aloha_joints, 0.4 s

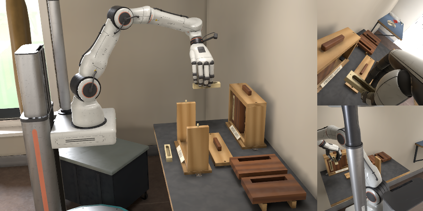R joints -23 27 80 -67 103 84, 652 107 275, 2 1 -100, 9 -100 -1, 20, tips 23 47 176, 29 89 178, 6 88 178, -17 85 173, -39 87 155. Torso joints 516. Base. Camera 225 -1791 880, 9 93 -35, 99 -11 -3
[-0.402, 0.474, 1.403, -1.171, 1.790, 1.458, 0.15, 0.023, 0.047, 0.176, 0.029, 0.089, 0.178, 0.006, 0.088, 0.178, -0.017, 0.085, 0.173, -0.039, 0.087, 0.155, 0.516, 0.000, 0.000, 0.000]

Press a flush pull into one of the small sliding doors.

[-0.400, 0.473, 1.405, -1.170, 1.788, 1.457, 0.04, 0.022, 0.079, 0.163, 0.029, 0.068, 0.171, 0.006, 0.078, 0.174, -0.017, 0.082, 0.171, -0.039, 0.087, 0.155, 0.517, 0.001, -0.010, 0.000]
